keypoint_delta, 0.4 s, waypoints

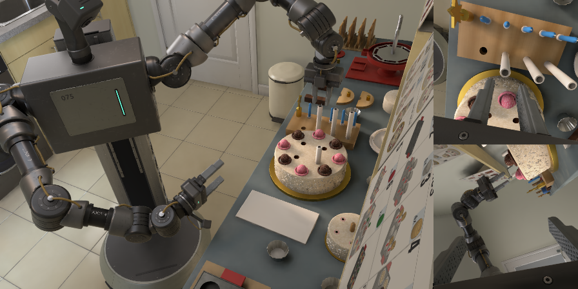R -77 797 773, 74 -18 65, -8 93 35, 110. L 266 743 1015, 0 100 0, 88 0 -47, 30. Base. Camera 1758, -7 66 75, 99 10 0

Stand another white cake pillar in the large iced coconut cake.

R500500499 L502509513501501502501501502 B500500500
